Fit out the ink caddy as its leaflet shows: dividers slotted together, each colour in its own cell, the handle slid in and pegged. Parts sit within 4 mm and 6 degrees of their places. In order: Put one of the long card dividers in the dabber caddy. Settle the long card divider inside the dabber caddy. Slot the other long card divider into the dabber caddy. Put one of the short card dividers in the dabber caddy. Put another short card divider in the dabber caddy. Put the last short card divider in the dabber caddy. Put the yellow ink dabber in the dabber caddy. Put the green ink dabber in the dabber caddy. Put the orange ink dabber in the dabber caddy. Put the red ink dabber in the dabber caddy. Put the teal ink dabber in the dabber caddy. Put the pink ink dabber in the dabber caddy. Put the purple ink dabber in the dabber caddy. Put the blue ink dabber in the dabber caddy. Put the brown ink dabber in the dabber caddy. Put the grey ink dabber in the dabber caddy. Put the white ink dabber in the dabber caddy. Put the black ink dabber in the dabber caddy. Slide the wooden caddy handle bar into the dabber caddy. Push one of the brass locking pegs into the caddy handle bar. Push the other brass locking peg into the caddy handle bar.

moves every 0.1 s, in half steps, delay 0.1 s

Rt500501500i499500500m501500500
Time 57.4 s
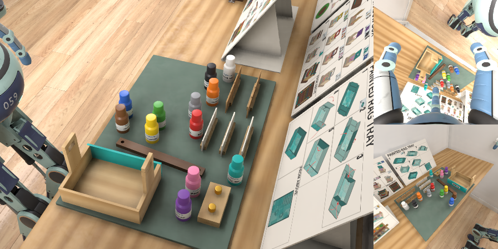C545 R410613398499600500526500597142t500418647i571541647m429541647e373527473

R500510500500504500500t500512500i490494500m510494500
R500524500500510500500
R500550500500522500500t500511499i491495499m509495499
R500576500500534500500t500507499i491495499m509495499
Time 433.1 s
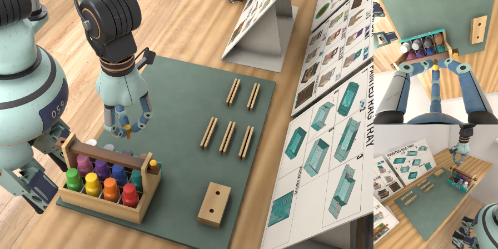C545 R467651399501600500552499415012t500486646i512506646m487507646e422532449

R390502518500472503500
R393508518500472503500
R398520516500470503500
R409532514500468503500
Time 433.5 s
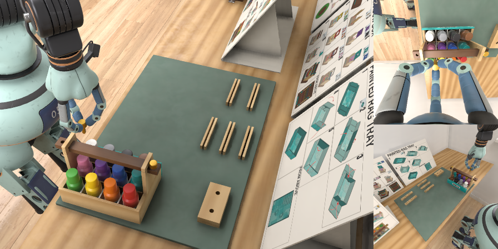C545 R444653403501600500570499428012t500486646i512506646m487507646e413529457

R437538509500474503500
R470536503500484503500
R490522501
R497508500499498501500
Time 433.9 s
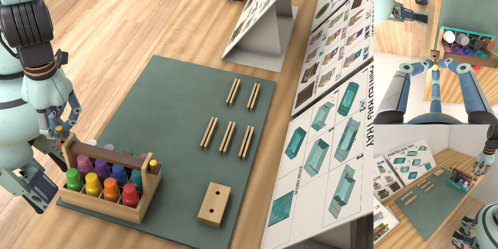C545 R435659405500600500579500438012t500486646i512506646m487507646e413529454

hold
hold
hold
hold
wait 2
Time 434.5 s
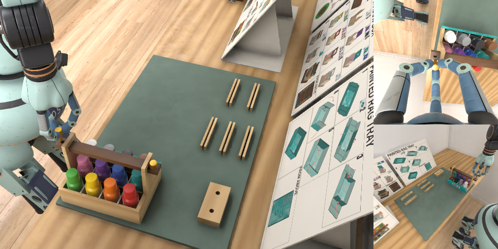C545 R435659405500600500579500439012t500486646i512506646m487507646e413529454

R500504503
R501508504
R501508504499500499500
R501510504
R500510503i493497497m506495497
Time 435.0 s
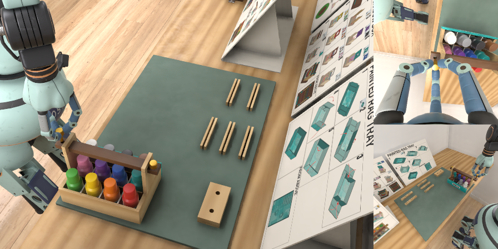C545 R435661405501600499579499439012t500486646i512506646m487507646e414529454

R499512501
R501510499
R504508499t500504498i495497497m505497497
R503506500t500501499i498499499m502499499
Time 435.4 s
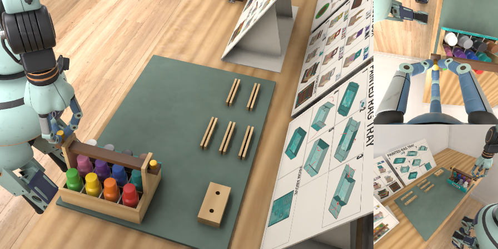C545 R436663405501600499579499439012t500486646i511507646m487507646e415530452

Rt500499500i501500500m499501500
Rt500497500i503501500m497502500
hold
R500500500499500501500i502501500
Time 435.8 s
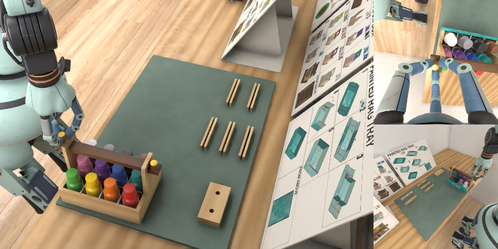C545 R436664405501600499579499439016t500484646i513507646m485508646e415530451

Rt500499500i502502500m500500501
Rt500499500
hold
hold
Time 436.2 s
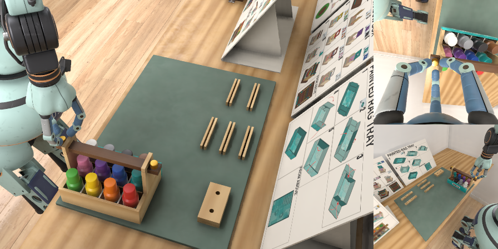C545 R436664405500600498579499439020t500482646i515509646m484509647e415530452

R500484500m500501499
R501466501t500494500i506503500m495504499
R510446505500502500500t500482501i516509501m484510500
R522432509501506499500t500480500i517510500m483510500
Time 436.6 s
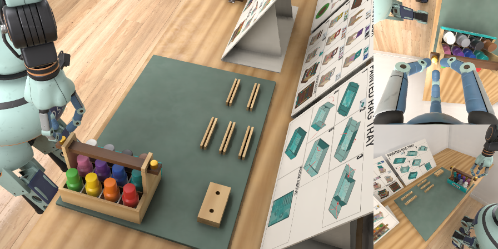C545 R437657406500600498579499438031t500476646i520512646m480512646e412528458

R546434517501512499500
R570448528503518500500
R585466533503520500500m497501500
R591478536501522499500
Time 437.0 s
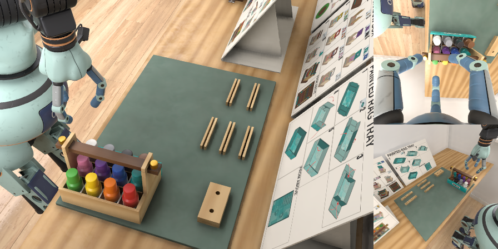C545 R450645411500600499571499429061t500461646i533519646m467519646e408527464

R592482537501522499500
R591482538504522499500
R589484537504522499500
R584486534501522499500
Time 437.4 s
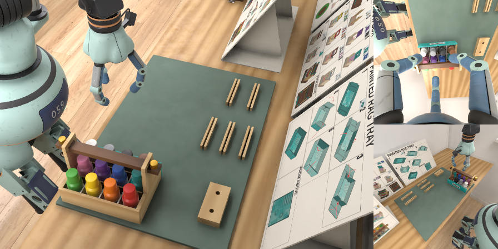C545 R470641419499600499558500418061t500461646i533520646m467519646e412528460

R563490523501516499500
R539494515503510497500
R520498509
hold
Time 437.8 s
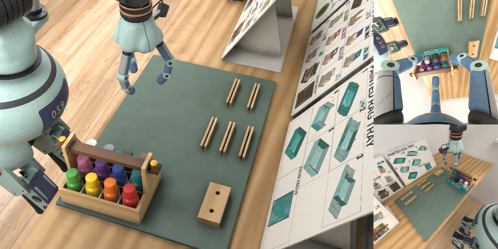C545 R479639423500600500550500414061t500461646i533520646m467519646e416529459

hold
R500500500500500500500
hold
hold
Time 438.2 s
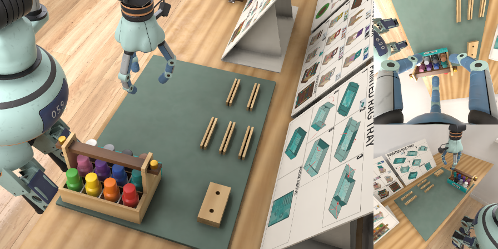C545 R480639423500600500550500414061t500461646i533520646m467519646e416529459

hold
hold
hold
hold
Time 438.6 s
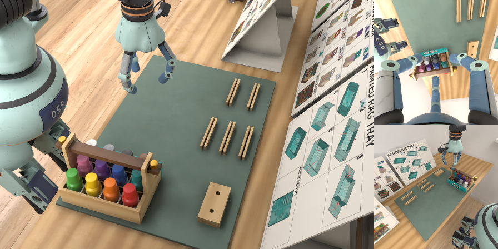C545 R480639423500600500550500414061t500461646i533520646m467519646e416529459

done
